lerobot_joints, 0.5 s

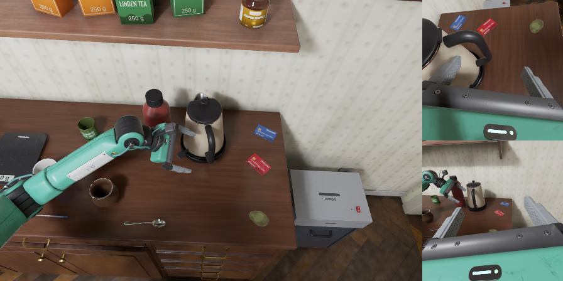R joints 24 11 15 119 75 -80 140, 598 -218 382, 59 80 -7, 80 -58 13, 110. L joints 28 38 -16 103 -125 68 -34, 685 286 193, 62 -42 -66, -73 -62 -29, 110. Torso joints 715. Camera 377 -78 975, 41 37 -83, 71 -70 4
{"right_j1.pos": 24.3, "right_j2.pos": 11.2, "right_j3.pos": 14.8, "right_j4.pos": 118.9, "right_j5.pos": 74.5, "right_j6.pos": -80.1, "right_j7.pos": 140.2, "right_grip.pos": 100, "left_j1.pos": 27.7, "left_j2.pos": 37.8, "left_j3.pos": -16.1, "left_j4.pos": 102.8, "left_j5.pos": -124.5, "left_j6.pos": 68.5, "left_j7.pos": -33.8, "left_grip.pos": 100, "t1.pos": 715.0}

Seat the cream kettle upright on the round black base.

{"done": true}
